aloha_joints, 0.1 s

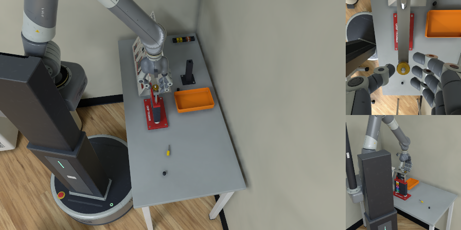R joints 68 15 -6 127 -9 45 -15, 176 -395 1063, 0 0 -100, 30 -96 0, 34, tips 0 -30 176, 30 28 178, 0 28 179, -30 28 178. Torso joints 874. Base. Camera -561 -576 1981, 54 7 -84, 17 -99 3
[1.185, 0.261, -0.107, 2.212, -0.162, 0.784, -0.254, 0.23, 0.000, -0.030, 0.176, 0.030, 0.028, 0.178, 0.000, 0.028, 0.179, -0.030, 0.028, 0.178, 0.874, 0.000, 0.000, 0.000]

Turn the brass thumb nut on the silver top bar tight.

[1.249, 0.260, -0.037, 2.212, -0.193, 0.782, -0.661, 0.23, 0.000, -0.030, 0.176, 0.030, 0.028, 0.178, 0.000, 0.028, 0.179, -0.030, 0.028, 0.178, 0.874, 0.000, 0.000, 0.000]
